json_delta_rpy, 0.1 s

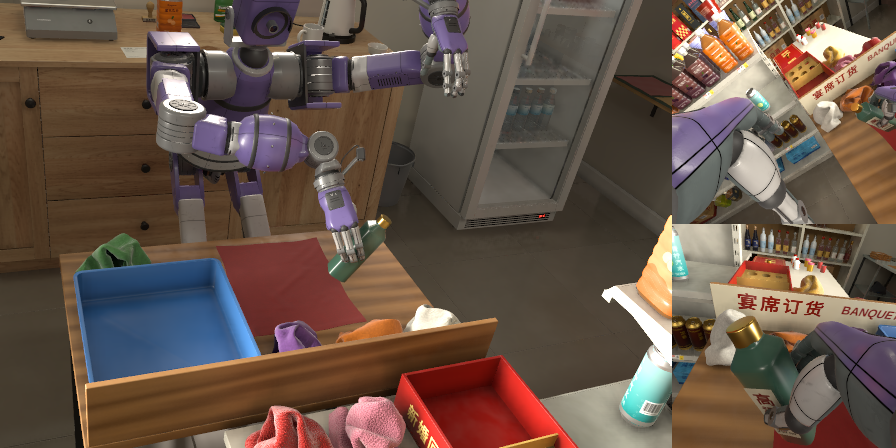R 619 99 128, 14 40 -90, 96 -29 2, 41, tips 16 18 124, 19 75 125, 3 75 125, -13 73 122. L 448 312 435, 0 0 -100, -100 0 0, 96, tips 15 12 123, 21 -106 124, 4 -106 125, -13 -107 122. Base. Camera 1686 -533 927, -75 40 -52, 38 91 16

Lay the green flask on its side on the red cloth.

{"right": {"position": {"x": -5.8, "y": -8.8, "z": 0.4}, "rotation": {"roll": -2.7, "pitch": 1.0, "yaw": 1.0}, "grip": 0.28}}
